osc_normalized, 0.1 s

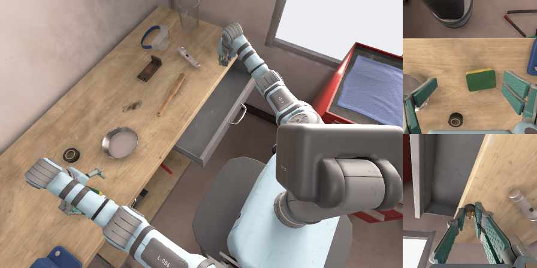R 466 -582 957, 24 -27 -93, 92 36 13, 19. L 553 212 999, 0 0 -100, 0 100 0, 120. Camera 121 132 1741, 27 -36 -89, -85 -52 -4

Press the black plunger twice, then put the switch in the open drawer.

[0.000, 0.000, 0.000, 0.000, 0.000, 0.000, 1.00, -0.002, -0.004, 0.000, 0.000, 0.000, 0.000, -1.00]
